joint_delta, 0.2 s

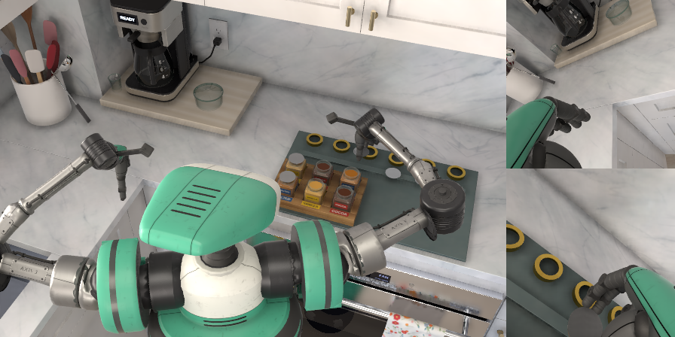R joints -37 105 43 99 73 -61 53, 548 -445 101, 1 2 -100, 91 -42 0, 44, tips 15 17 124, 23 75 125, 7 76 126, -10 40 64, -21 39 59. L joints 111 78 -71 135 85 -92 57, 392 228 222, 0 0 -100, -100 0 0, 96, tips 15 12 123, 21 -106 124, 4 -106 125, -13 -107 122, -28 -104 102. Torso joints 252. Base. Camera -659 -8 1258, 71 -7 -70, -11 -99 -2

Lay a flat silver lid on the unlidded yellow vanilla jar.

R557490502570500429535498t500501500i500499500m500499500r500500500l500500500 L499500499500499501500500 B500500500
